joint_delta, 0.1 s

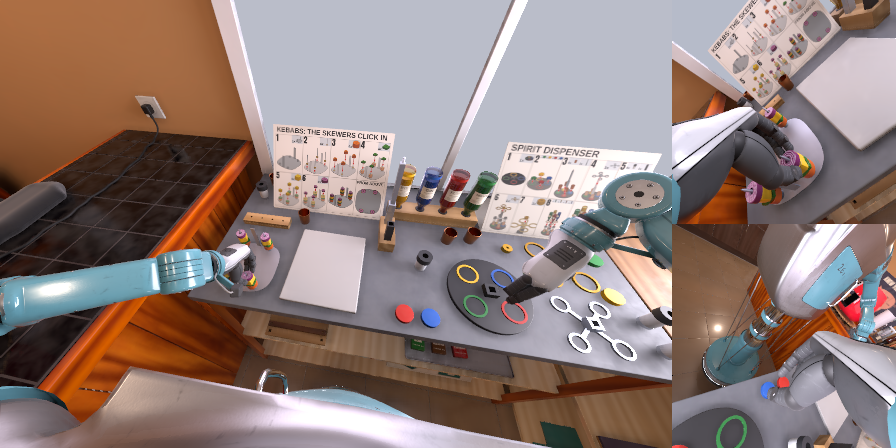R joints 42 59 -35 100 106 -105 -90, 347 -313 202, 0 0 -100, -59 81 0, 10, tips 15 29 124, 16 65 125, 6 44 74. L joints 27 71 -61 128 17 -59 72, 370 291 81, 0 0 -100, -100 0 0, 22, tips 15 -25 124, 21 -62 125, 4 -62 125. Torso joints 428. Base. Head 9 49. Camera 111 11 622, 65 10 -75, 15 -99 0

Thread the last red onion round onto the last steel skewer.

R500500500500500500500501t499500500i499500500m500500499 L512513510522524485494505t500502500i500497500m500497500 E500500
